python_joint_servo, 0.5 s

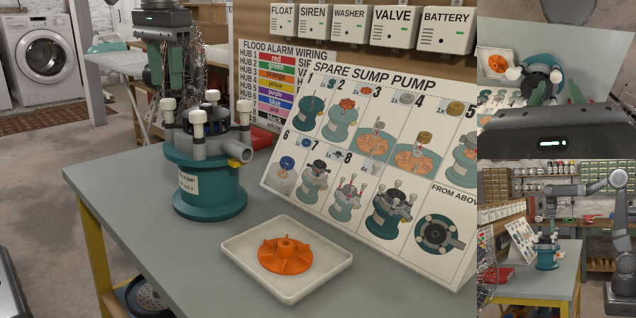R joints 2 14 77 0 89 168, 475 -78 252, 0 0 -100, -17 98 0, 44. Torso joints 382. Base. Camera 156 -691 396, 57 72 -41, 78 -62 -1
arm.servo_j([0.030, 0.250, 1.336, 0.001, 1.558, 2.935])
arm.gripper.move(0.044)
torso.move(0.382)
base.move(0.000, 0.000, 0.000)

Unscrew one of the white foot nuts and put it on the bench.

arm.servo_j([0.035, 0.263, 1.427, 0.000, 1.453, 2.931])
